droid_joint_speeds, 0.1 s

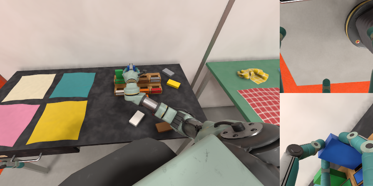R joints 28 21 -34 90 -27 -69 -87, 686 -294 966, 91 -42 -6, -5 3 -100, 37, tips 0 -11 147, 30 16 149, -31 16 149. L joints 95 74 -107 121 -123 94 -71, 378 380 951, 0 0 -100, 0 -100 0, 142, tips 0 82 147, 71 -41 147, -71 -41 147. Torso joints 417. Base. Head -28 49. Camera 94 -36 1449, 58 -32 -75, -48 -88 0

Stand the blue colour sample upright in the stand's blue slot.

[0.00, 0.00, 0.00, 0.00, 0.00, 0.00, 0.00, 0.84, 0.000, 0.000, 0.000, 0.000, 0.000, 0.000, 0.000, 0.000, 0.000, 0.00, 0.00, 0.00, 0.00, 0.00, 0.00, 0.00, 0.00, 0.000, 0.000, 0.000, 0.000, 0.000, 0.000, 0.000, 0.000, 0.000, 0.000, 0.000, 0.000, 0.00, 0.00, 0.00]
